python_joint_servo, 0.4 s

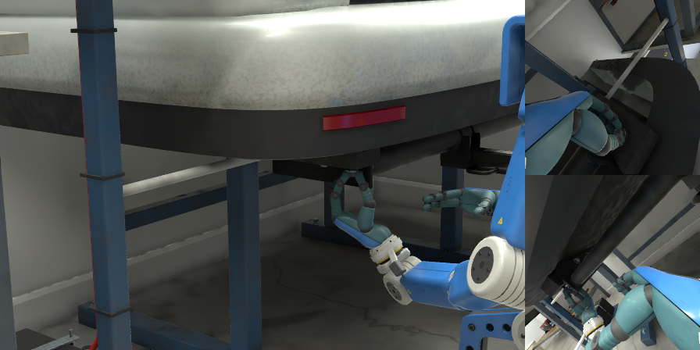R joints -26 18 -35 123 85 -15 6, 346 46 98, 12 99 0, 99 -12 0, 96, tips 15 -12 123, 21 106 124, 4 106 125. L joints 0 27 -36 90 50 80 132, 452 245 180, 0 0 100, -96 -28 1, 9, tips 15 -34 124, 23 -57 124, 7 -59 125. Torso joints 109. Base. Camera -427 1580 547, 62 -75 -22, -78 -63 -2
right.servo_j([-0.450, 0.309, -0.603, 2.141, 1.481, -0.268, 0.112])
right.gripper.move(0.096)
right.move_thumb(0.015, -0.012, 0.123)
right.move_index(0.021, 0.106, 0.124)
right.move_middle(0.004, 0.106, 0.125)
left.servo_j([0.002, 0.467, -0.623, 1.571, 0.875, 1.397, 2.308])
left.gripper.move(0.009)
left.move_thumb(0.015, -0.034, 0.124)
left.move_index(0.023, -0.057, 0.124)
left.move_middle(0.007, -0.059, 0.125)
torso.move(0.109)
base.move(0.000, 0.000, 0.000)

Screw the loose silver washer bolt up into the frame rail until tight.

right.servo_j([-0.450, 0.309, -0.604, 2.141, 1.479, -0.268, 0.114])
right.move_index(0.021, 0.106, 0.125)
left.servo_j([0.146, 0.074, -0.319, 1.262, 0.782, 1.761, 1.645])
left.gripper.move(0.000)
left.move_thumb(0.018, -0.054, 0.117)
left.move_index(0.022, -0.050, 0.121)
left.move_middle(0.006, -0.048, 0.120)
base.move(0.000, 0.000, 0.001)
